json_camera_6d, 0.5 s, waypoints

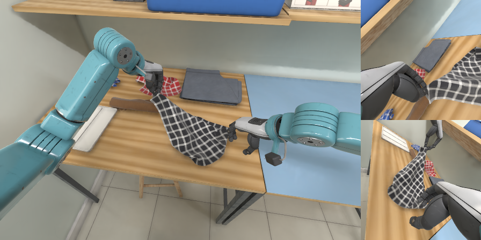R 184 76 508, 0 66 75, -53 -64 56, 41, tips 15 19 124, 21 75 125, 4 75 125. L -87 -100 570, 0 65 76, -44 68 -59, 0, tips 16 -42 122, 21 -56 125, 4 -55 124. Base. Head 9 49. Camera 1324, 0 -66 -75
{"right": {"position": [0.184, 0.076, 0.508], "rotation": [-0.851, 0.395, -0.346, -0.525, -0.643, 0.558], "gripper": 0.041, "thumb": [0.015, 0.019, 0.124], "index": [0.021, 0.075, 0.125], "middle": [0.004, 0.075, 0.125]}, "left": {"position": [-0.087, -0.100, 0.570], "rotation": [0.900, 0.329, -0.286, -0.436, 0.681, -0.589], "gripper": 0.000, "thumb": [0.016, -0.042, 0.122], "index": [0.021, -0.056, 0.125], "middle": [0.004, -0.055, 0.124]}, "base": [0.000, 0.000, 0.000], "head": [0.151, 0.851]}

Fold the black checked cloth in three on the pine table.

{"right": {"position": [0.184, 0.076, 0.508], "rotation": [-0.851, 0.396, -0.346, -0.525, -0.643, 0.558], "gripper": 0.042, "thumb": [0.015, 0.019, 0.124], "index": [0.021, 0.076, 0.125], "middle": [0.004, 0.075, 0.125]}, "left": {"position": [-0.088, -0.104, 0.563], "rotation": [0.900, 0.328, -0.287, -0.435, 0.684, -0.585], "gripper": 0.000, "thumb": [0.017, -0.056, 0.117], "index": [0.020, -0.046, 0.120], "middle": [0.004, -0.052, 0.122]}, "base": [0.000, 0.000, 0.000], "head": [0.152, 0.851]}
